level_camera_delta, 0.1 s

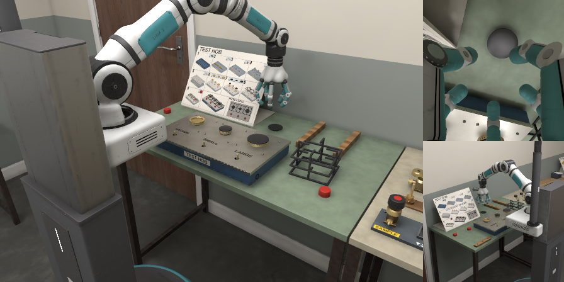R 231 509 1280, 0 100 -1, 31 -1 -95, 69, tips 0 -42 147, 40 -13 147, 25 35 147, -25 34 147, -41 -13 146. Base. Camera 632, -1 47 88, 100 3 0

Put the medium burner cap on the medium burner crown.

R507525505501502499499t500500500i500500500m500500500r500500500l500500500 B500500500
